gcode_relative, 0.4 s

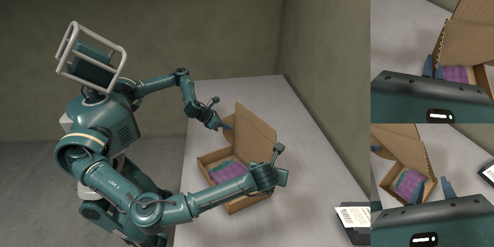R 656 -180 234, 31 70 -64, 91 -41 0, 42. L 542 142 195, 74 20 -64, 25 -97 -1, 2. Base. Camera 472 -742 828, -12 82 -56, 99 7 -11

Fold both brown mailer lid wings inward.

T1 G91 G1 X17.3 Y37.6 Z-28.2
T2 G91 G1 X0.0 Y0.0 Z0.0 A0.0 B0.0 C0.0 S0.0
